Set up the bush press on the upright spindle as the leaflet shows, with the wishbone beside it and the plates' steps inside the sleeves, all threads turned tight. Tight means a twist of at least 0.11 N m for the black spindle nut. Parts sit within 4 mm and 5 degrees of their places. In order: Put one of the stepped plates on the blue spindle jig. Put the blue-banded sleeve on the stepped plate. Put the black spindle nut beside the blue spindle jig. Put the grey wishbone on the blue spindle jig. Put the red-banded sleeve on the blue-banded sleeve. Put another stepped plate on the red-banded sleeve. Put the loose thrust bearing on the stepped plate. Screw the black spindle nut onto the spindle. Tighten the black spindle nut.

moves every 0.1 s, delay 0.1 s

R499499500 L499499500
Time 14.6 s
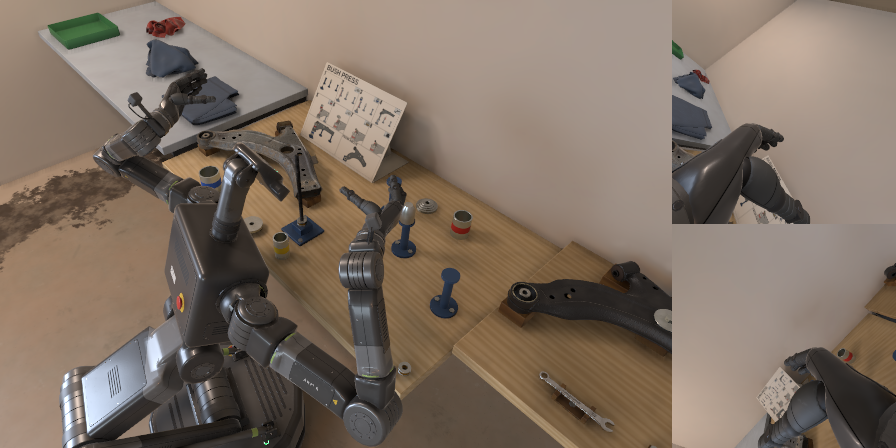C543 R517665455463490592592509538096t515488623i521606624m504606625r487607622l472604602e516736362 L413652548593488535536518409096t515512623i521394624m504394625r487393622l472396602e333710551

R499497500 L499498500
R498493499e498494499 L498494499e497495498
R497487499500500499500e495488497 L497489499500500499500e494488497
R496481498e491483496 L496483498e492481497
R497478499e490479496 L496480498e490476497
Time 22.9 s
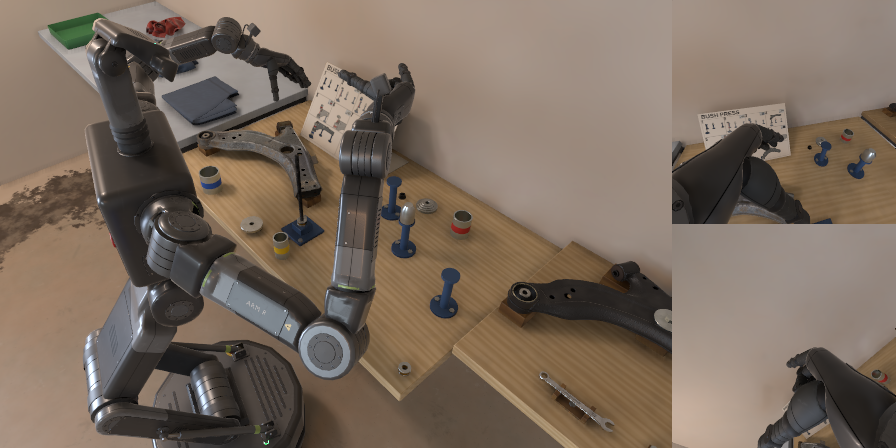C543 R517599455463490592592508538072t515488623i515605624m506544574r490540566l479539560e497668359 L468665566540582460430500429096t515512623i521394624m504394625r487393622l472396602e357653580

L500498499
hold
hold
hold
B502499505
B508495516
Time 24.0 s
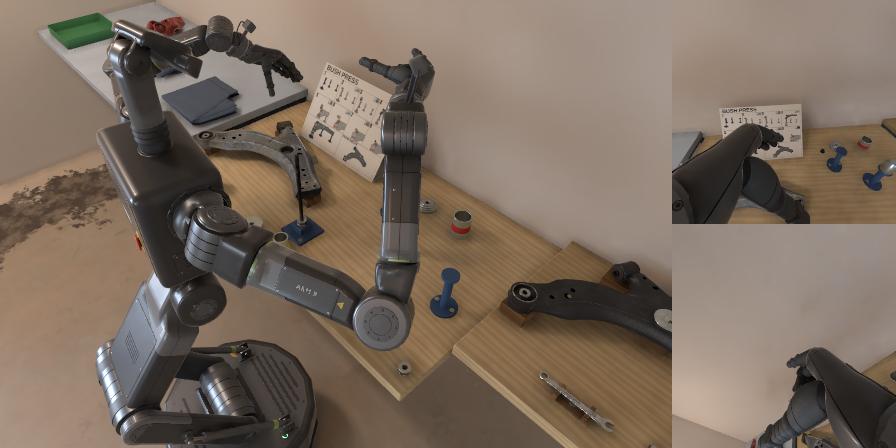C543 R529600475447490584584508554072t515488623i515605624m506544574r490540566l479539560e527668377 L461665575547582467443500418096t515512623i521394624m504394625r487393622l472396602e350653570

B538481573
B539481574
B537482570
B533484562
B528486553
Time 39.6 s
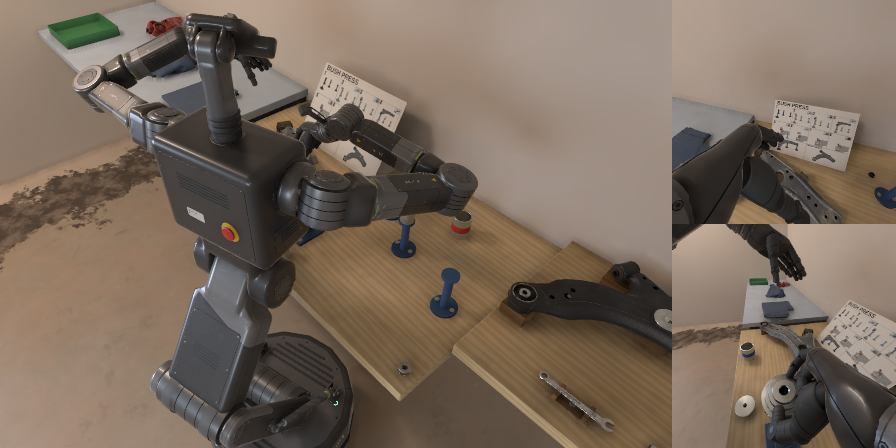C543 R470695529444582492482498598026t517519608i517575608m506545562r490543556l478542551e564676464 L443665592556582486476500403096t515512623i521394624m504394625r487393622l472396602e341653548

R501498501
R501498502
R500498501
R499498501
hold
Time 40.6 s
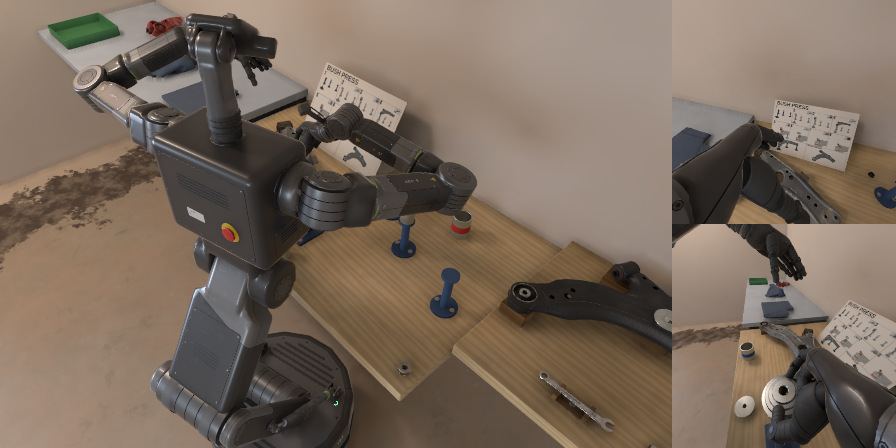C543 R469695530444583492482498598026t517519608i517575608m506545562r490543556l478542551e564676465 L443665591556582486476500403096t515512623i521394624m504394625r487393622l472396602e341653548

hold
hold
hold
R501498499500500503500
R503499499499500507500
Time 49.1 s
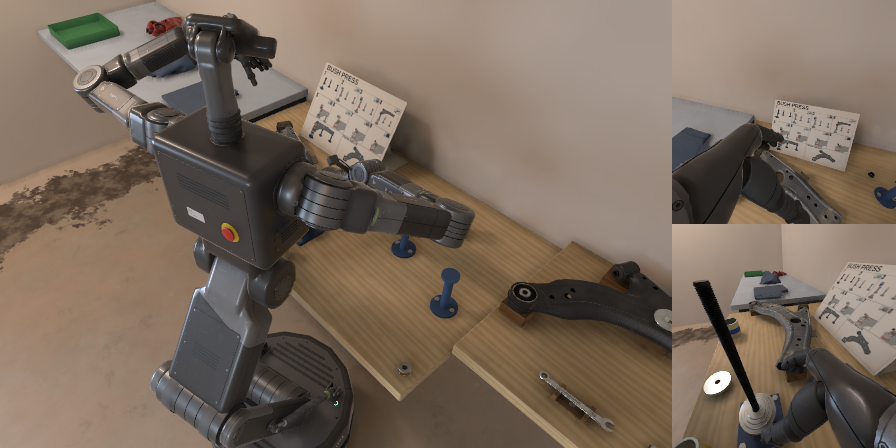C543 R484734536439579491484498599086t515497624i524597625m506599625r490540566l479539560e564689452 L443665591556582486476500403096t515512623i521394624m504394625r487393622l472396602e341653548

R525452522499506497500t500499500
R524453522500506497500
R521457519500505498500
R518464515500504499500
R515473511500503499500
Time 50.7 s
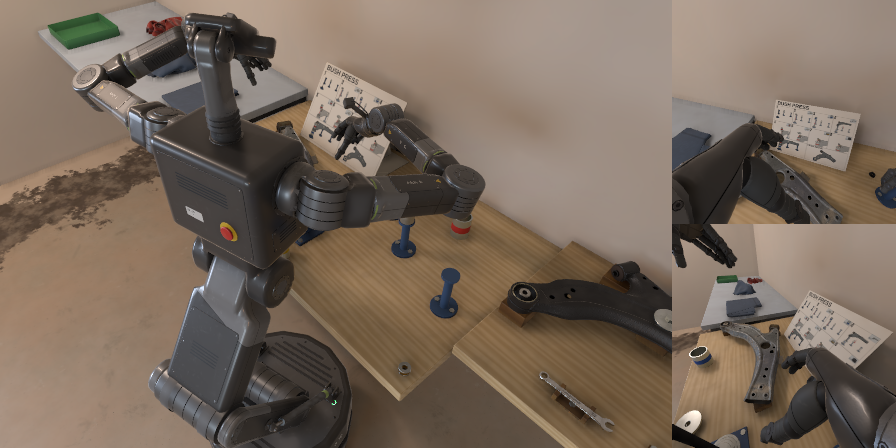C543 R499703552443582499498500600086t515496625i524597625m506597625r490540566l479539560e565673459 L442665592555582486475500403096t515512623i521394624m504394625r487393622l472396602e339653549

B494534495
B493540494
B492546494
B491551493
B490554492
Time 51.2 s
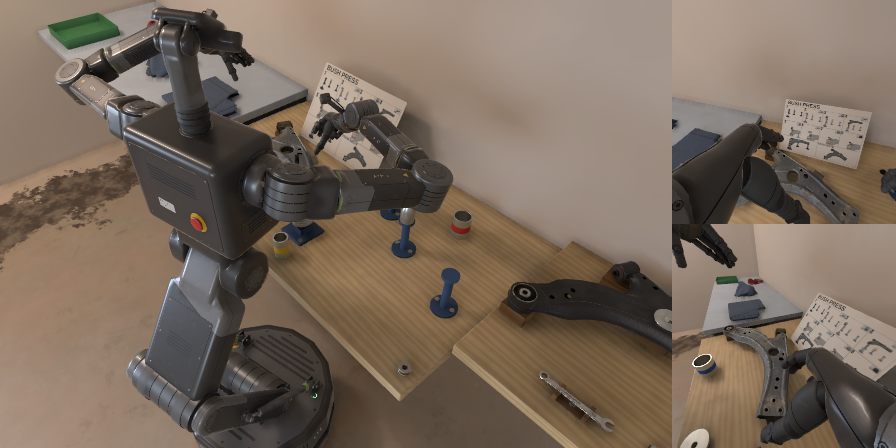C543 R480703560443582500500500600086t515496625i524597625m506597625r490540566l479539560e542673467 L424665602555582484473500404096t515512623i521394624m504394625r487393622l472396602e318653562

B490557492
B489559492
B489562491
B489563491
B489563491
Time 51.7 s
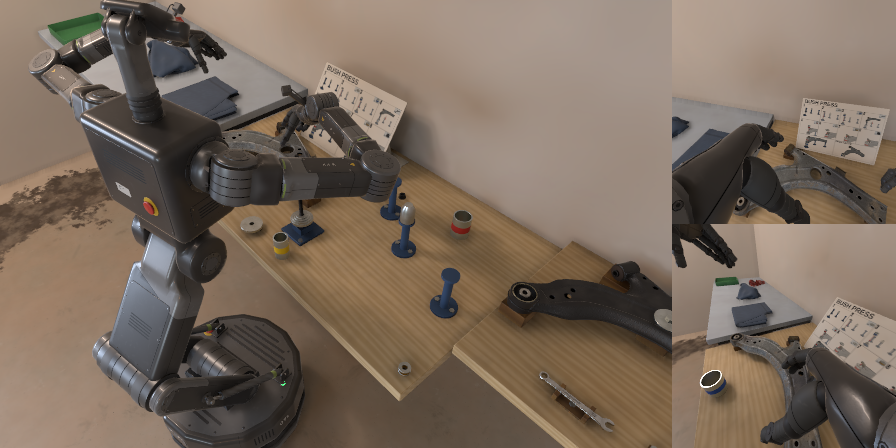C543 R454703572443582502503500600086t515496625i524597625m506597625r490540566l479539560e512673477 L399665616555582483470500405096t515512623i521394624m504394625r487393622l472396602e291653580

B489562491
B489560491
B490558492
B491553493
B491550493
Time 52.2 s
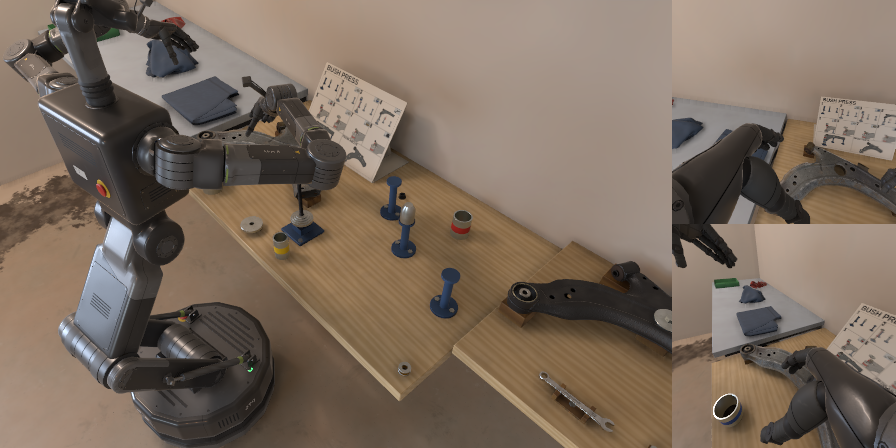C543 R429703585443582504506500600086t515496625i524597625m506597625r490540566l479539560e489673486 L376665630554582481467500405096t515512623i521394624m504394625r487393622l472396602e271653595

B492546493
B493540494
B494534495
B495527496
B496521497
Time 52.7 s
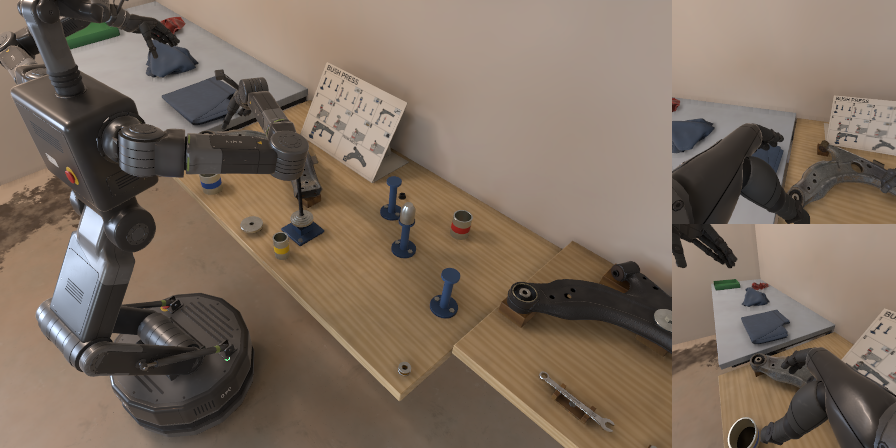C543 R410703596443582505509500600086t515496625i524597625m506597625r490540566l479539560e465673496 L357665642554582480465500406096t515512623i521394624m504394625r487393622l472396602e250653611

B497514498
B499507499
hold
hold
hold
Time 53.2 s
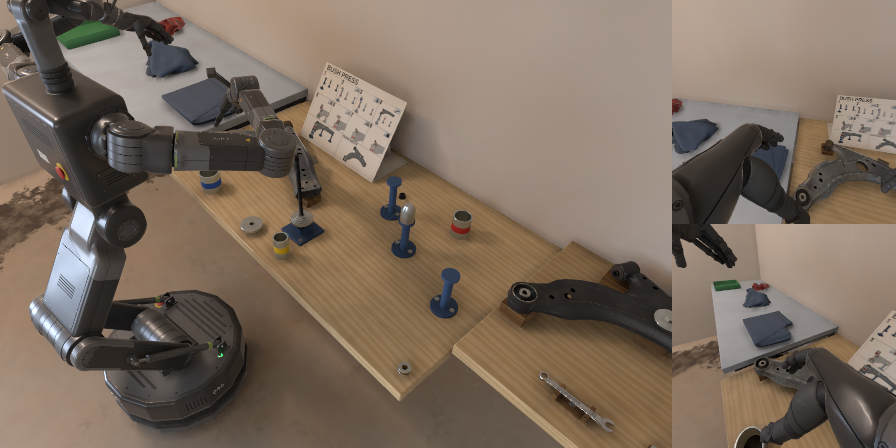C543 R406703598443582505509500600086t515496625i524597625m506597625r490540566l479539560e462673498 L354665644553582479464500407096t515512623i521394624m504394625r487393622l472396602e247653613

hold
hold
hold
hold
hold
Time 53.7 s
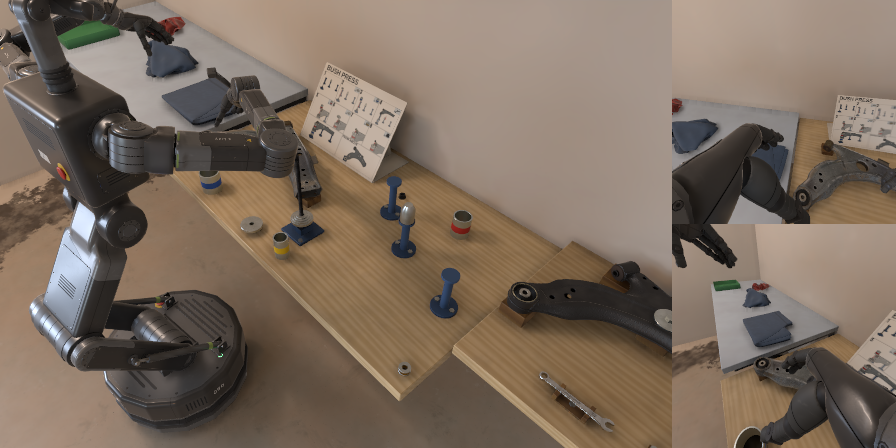C543 R406703598443582505509500600086t515496625i524597625m506597625r490540566l479539560e462673498 L354665645554582479465500407096t515512623i521394624m504394625r487393622l472396602e247653613

R500510494500499501500
R499522489501499502500 L500499499
R498537483501500503500
R498545479
R495551477500503501500
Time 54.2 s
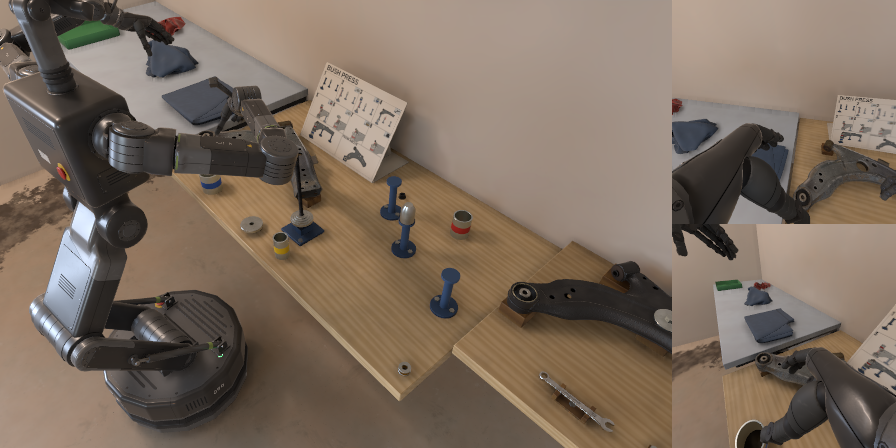C543 R405711595441581505508499600086t515496625i524597625m506597625r490540566l479539560e462677494 L354665645553582479464500407096t515512623i521394624m504394625r487393622l472396602e247653613

R491552478500505500500
R488548482500507499500
R486541487499507498500
R488529492499507498500
R490520494499505498500
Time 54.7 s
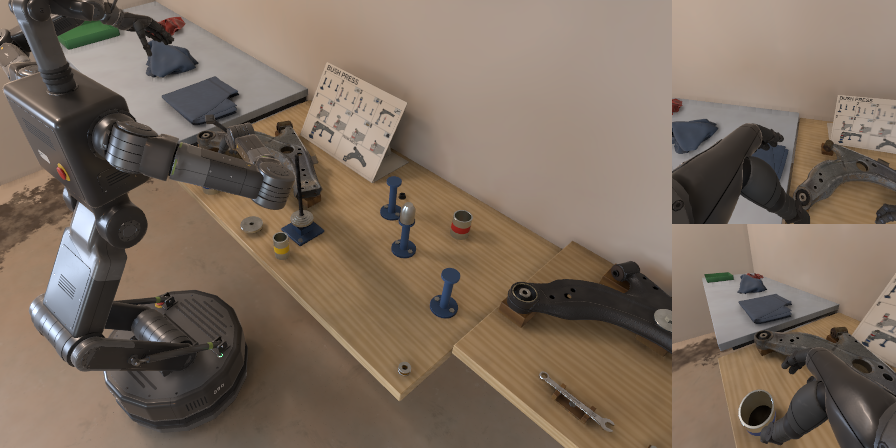C543 R400737585443581510518500598086t515496625i524597625m506597625r490540566l479539560e457692485 L354665645553582479464500407096t515512623i521394624m504394625r487393622l472396602e247653613

R495510497
R499503498500501499500
R501500499
hold
hold
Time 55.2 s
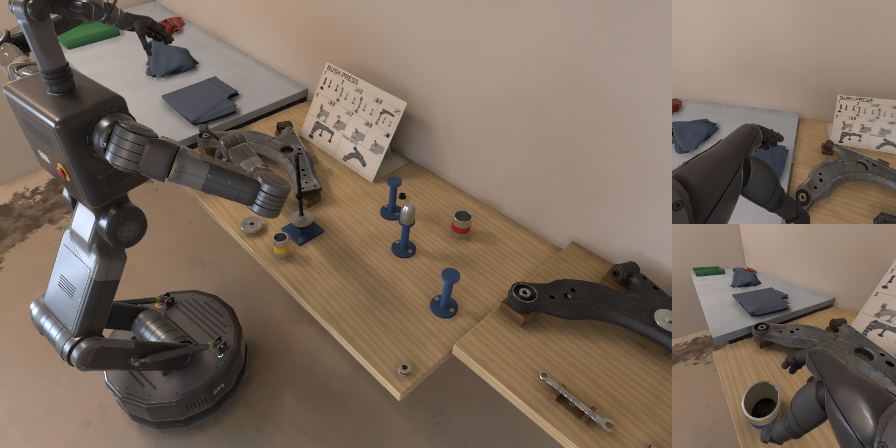C543 R398741584445582512521500598086t515496625i524597625m506597625r490540566l479539560e456694484 L354665645553582479465500407096t515512623i521394624m504394625r487393622l472396602e247653613

hold
R496505500
R492512501
R488518502
R487520502
R487520502
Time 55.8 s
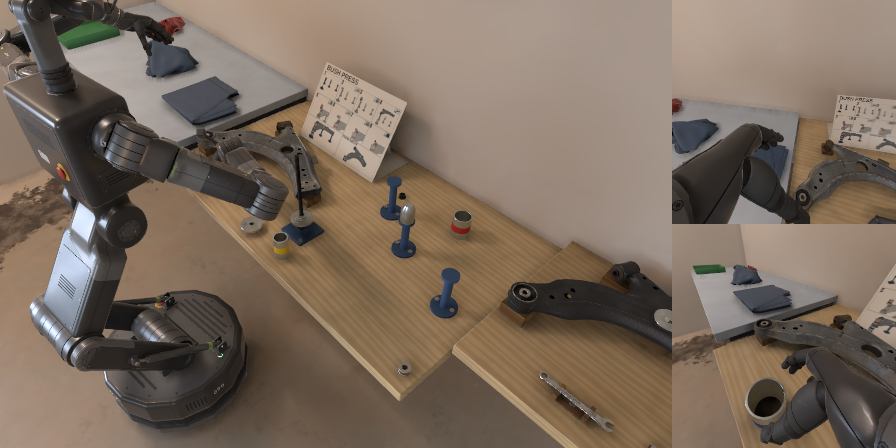C543 R394747586444582512521500598086t515496625i524597625m506597625r490540566l479539560e453699486 L354665645553582479465500407096t515512623i521394624m504394625r487393622l472396602e247653613

R487520502
R490516501
R493511501
R497505500
hold
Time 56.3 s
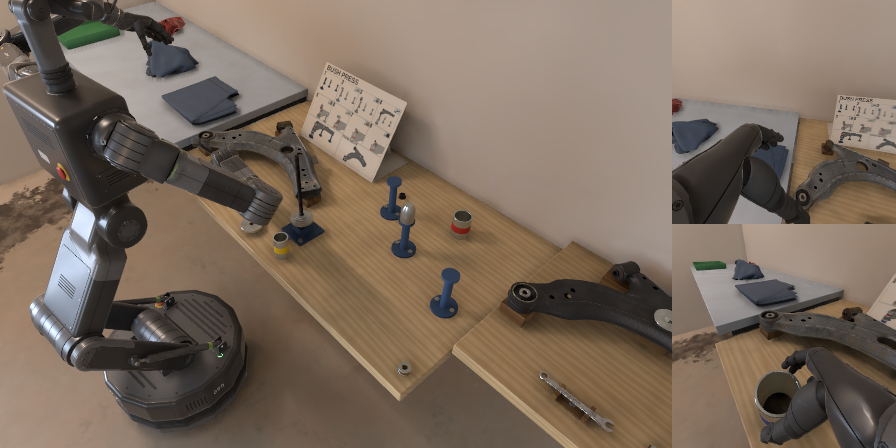C543 R389754586444582512521500598086t515496625i524597625m506597625r490540566l479539560e449704488 L354665645553582479465500407096t515512623i521394624m504394625r487393622l472396602e247653613

R500500499
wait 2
Rt500504500i500494500m500495500
hold
Rt500504500i500494500m500495500
Rt500504499i500494500m500495500
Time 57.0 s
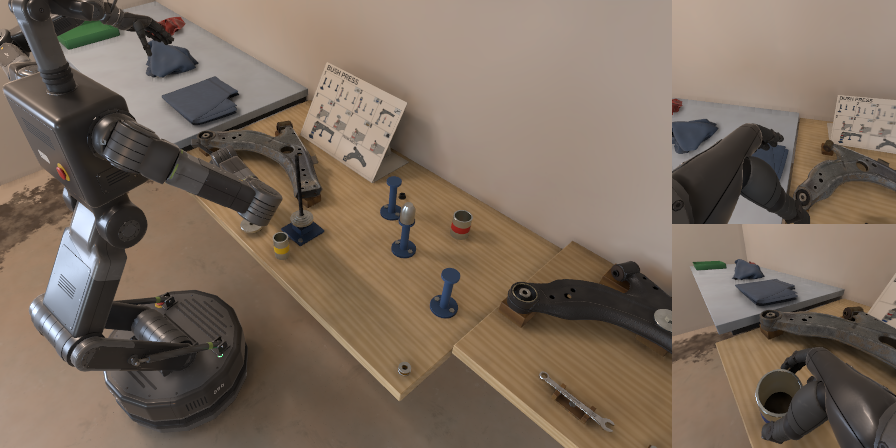C543 R389754586444582512521500598076t515500625i524591625m506592625r490540566l479539560e449704488 L354665645554582479464500407096t515512623i521394624m504394625r487393622l472396602e247653613

Ri500494500m500495500
Rt500504500i500494500m500495500
Rt500506500i500494500m501495500
Rt500507500i500499500m501495500
Rt500501500m500495500
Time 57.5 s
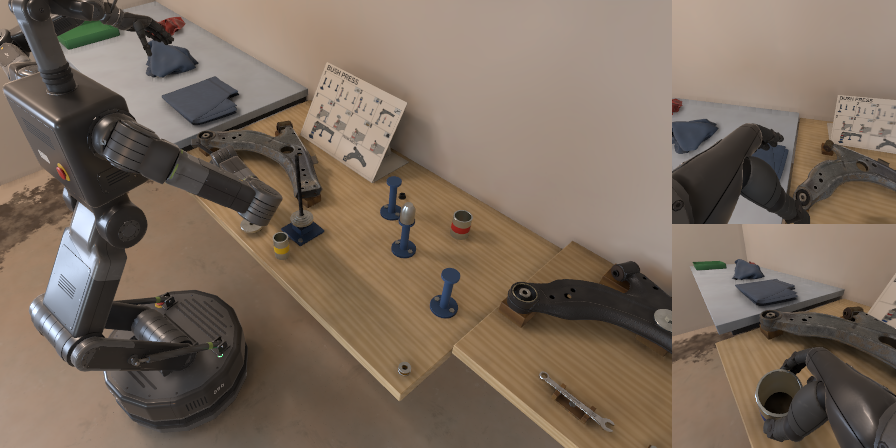C543 R389754586445582512521500598066t515505624i524586625m506585625r490540566l479539560e449704488 L354665645553582479465500407096t515512623i521394624m504394625r487393622l472396602e247653613

Rt500512500i499494500r500500499l500500499
Rt501524498i499487499m499490498r500500497l500500497
Rt502535495i499482498m500485497l501500497
Rr500500497
Rt503535495i499481498m500484497r500500497l501501497
Ri498481498
Rr500500497l500500498
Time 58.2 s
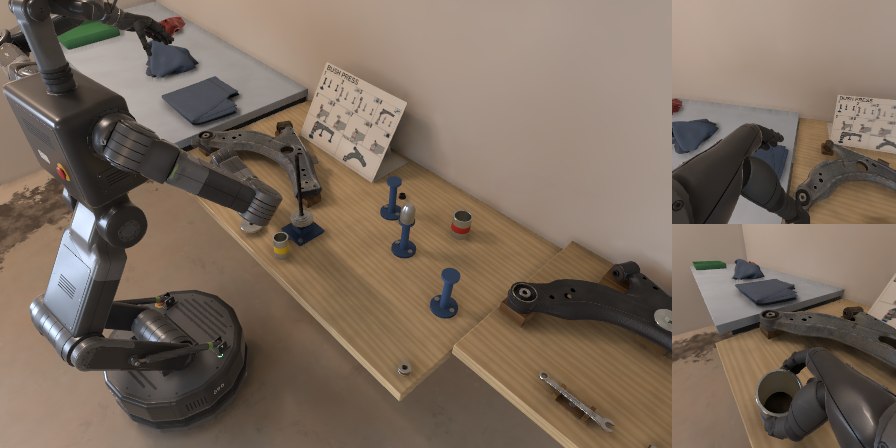C543 R389754586445582512521500598062t515507624i524584625m506584625r490540561l479540555e449704488 L354665645553582479464500407096t515512623i521394624m504394625r487393622l472396602e247653613

Rr500500497l500500498
R500498499
R500490499r500501497l500501498
R502479499
R508469497501502500500
R516464493501504500500r499501499l500501499
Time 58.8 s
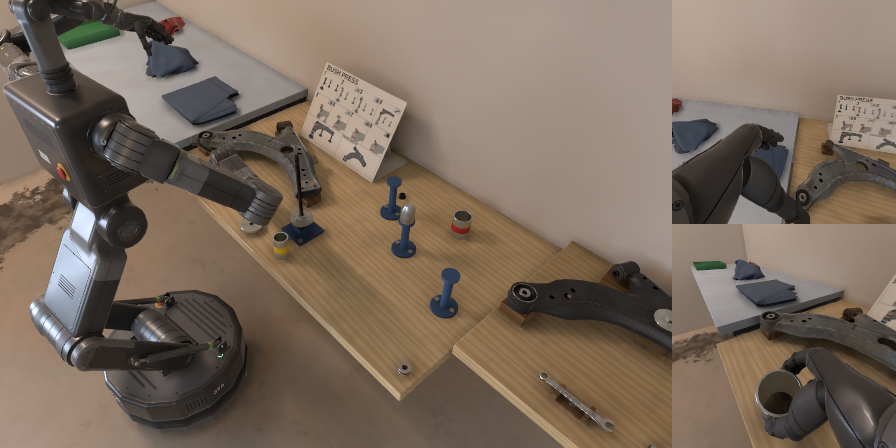C543 R390750586445582512522500598062t514507624i524584625m506584625r490541557l479541552e450702487 L354665645553582479465500407096t515512623i521394624m504394625r487393622l472396602e247653613

R525460487500507500500
R532456484500508501500
R536455482500508501500r500502499
R536456482500507500500
R537456481500508500500
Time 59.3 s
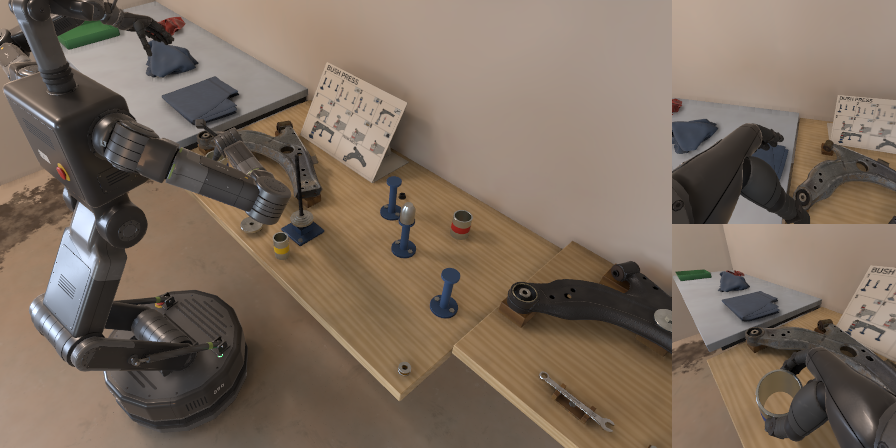C543 R401733581446582518532500595062t514507624i524584625m506584625r490542556l478542551e457693478 L354665645554582479464500407096t515512623i521394624m504394625r487393622l472396602e247653613

R537456481500508500500
R538456480500509500500
R538457480500509500500
R538458479500509500500
R539458478500509500500
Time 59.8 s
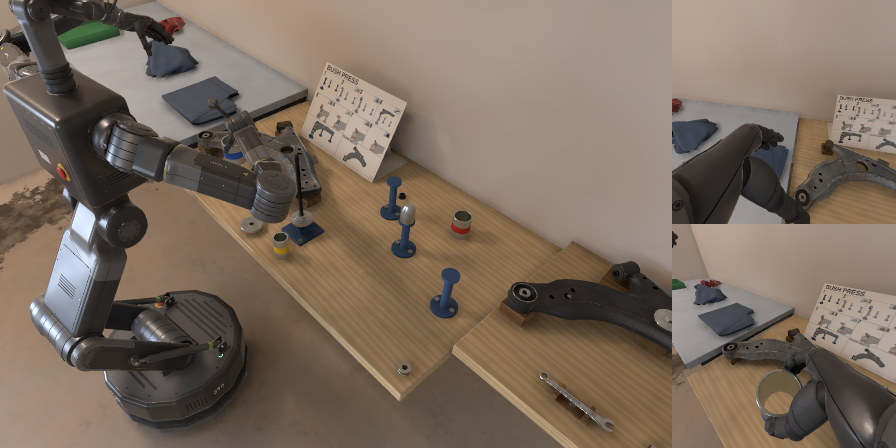C543 R422710571450582527547500588062t514507624i524584625m506584625r490543556l478542551e462675460 L354665645553582479464500407096t515512623i521394624m504394625r487393622l472396602e247653613

R539460476500509500500
R539461475500509501500
R538462473500509501500t505535494
R538463471500509500500
R538465469500509500500
